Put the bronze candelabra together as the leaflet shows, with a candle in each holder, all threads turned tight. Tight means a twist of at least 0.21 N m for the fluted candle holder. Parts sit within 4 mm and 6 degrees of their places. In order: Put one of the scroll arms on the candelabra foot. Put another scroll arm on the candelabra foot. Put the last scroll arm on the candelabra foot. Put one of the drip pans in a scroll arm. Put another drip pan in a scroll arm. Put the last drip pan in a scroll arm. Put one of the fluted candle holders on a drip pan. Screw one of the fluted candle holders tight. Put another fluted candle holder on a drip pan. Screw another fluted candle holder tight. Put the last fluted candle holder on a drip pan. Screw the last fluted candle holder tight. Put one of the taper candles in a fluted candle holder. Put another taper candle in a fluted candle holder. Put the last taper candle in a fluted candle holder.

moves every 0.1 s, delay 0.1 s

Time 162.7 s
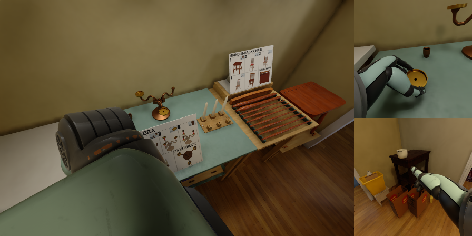C550 R662611130556567549566500425000t554581567i519568588m504570594e549596124 L411682374551578537559500419032t513488605i513423606m505463554e421611278 E554550

L513447499i500514500m500499499e476477474
L511443501e490487476
L504441503e491488482
L499441503e486484488
L495443502e483480491
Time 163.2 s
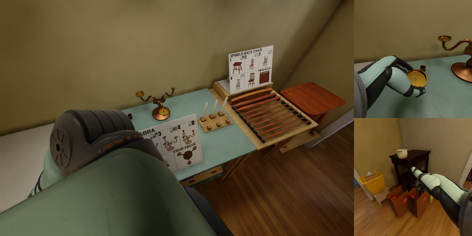C550 R662612130556567549566500425000t554581567i519568588m504570594e549596125 L414653374551578538559500420033t513488605i513424606m505462553e413601267 E554550

L493448502e482478494
L493455502e483478497
L495463502e487482498
L497471502e493490499
L499484501e498497499
